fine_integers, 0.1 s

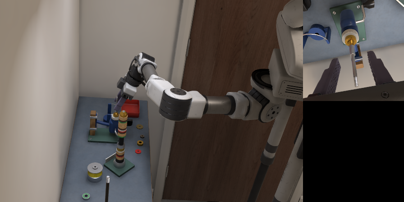R 783 -128 179, 42 8 -91, -18 98 1, 49. Camera 544 1287 1189, 6 -82 -56, -98 -14 10
78307,-12788,17937,-2463,26951,621,4898

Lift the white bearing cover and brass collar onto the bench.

78306,-12799,15113,-2426,26955,610,4898
